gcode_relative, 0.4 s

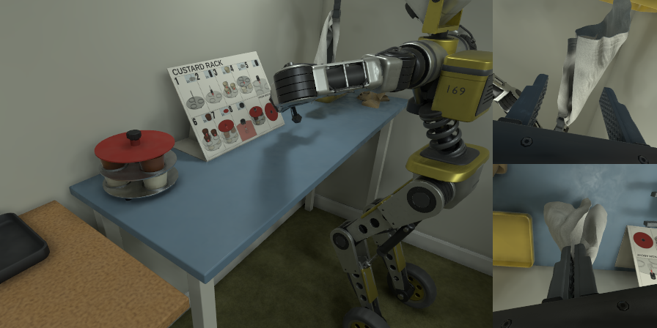R 433 -56 392, 0 0 -100, -47 88 0, 2. L 380 129 170, 22 -97 3, 98 22 0, 59. Base. Camera -343 1077 463, 66 -59 -46, -66 -75 0

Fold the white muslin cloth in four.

T1 G91 G1 X0.0 Y0.0 Z0.0 A0.0 B0.1 C-6.9 S2.2
T2 G91 G1 X4.7 Y-27.8 Z-0.7 A0.0 B0.0 C0.7 S44.1
